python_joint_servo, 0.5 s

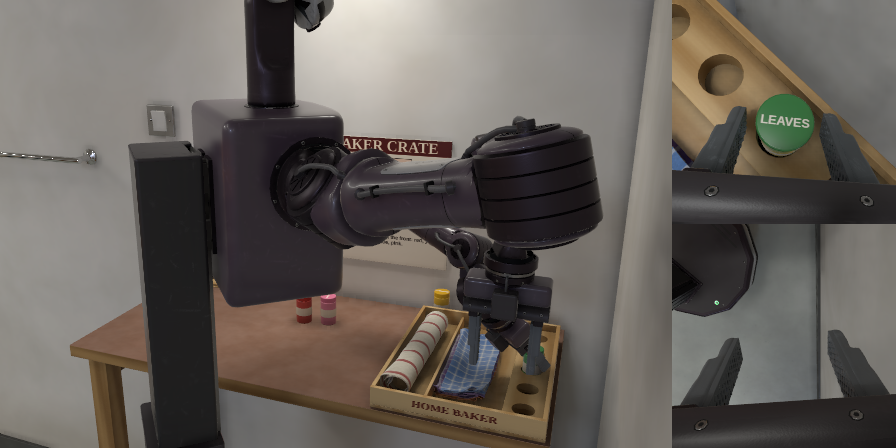R joints 142 73 -134 144 -83 14 107, 302 -270 241, -1 0 -100, 75 -66 -1, 66. L joints 66 19 -96 85 -44 -55 -46, 575 6 57, 64 -1 -77, -1 -100 0, 56. Torso joints 830. Base. Camera -194 -948 672, 33 90 -28, 94 -35 0
right.servo_j([2.482, 1.279, -2.337, 2.509, -1.457, 0.239, 1.865])
right.gripper.move(0.066)
left.servo_j([1.146, 0.333, -1.669, 1.488, -0.769, -0.958, -0.805])
left.gripper.move(0.056)
torso.move(0.830)
base.move(0.000, 0.000, 0.000)

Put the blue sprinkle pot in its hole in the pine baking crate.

right.servo_j([2.482, 1.279, -2.337, 2.509, -1.457, 0.239, 1.866])
left.servo_j([1.133, 0.363, -1.605, 1.581, -0.883, -1.013, -0.741])
